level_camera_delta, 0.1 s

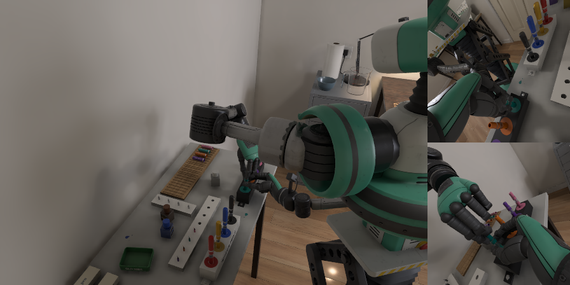R 121 766 935, -95 21 22, 23 -1 97, 6, tips 16 36 124, 24 57 126, 8 58 125, -10 43 56, -22 42 51. L 119 730 940, 1 100 -1, -51 1 86, 0, tips 27 -51 119, 24 -57 127, 5 -41 118, -10 -43 56, -22 -42 51. Base. Camera 840, 0 54 84, 100 0 0

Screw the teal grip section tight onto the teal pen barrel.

R501500499500500500494t502526488i497484493m498487494r500500500l500500500 L501500501500500501500t492504502i499508497m501490505r500500502l500500502 B500500500
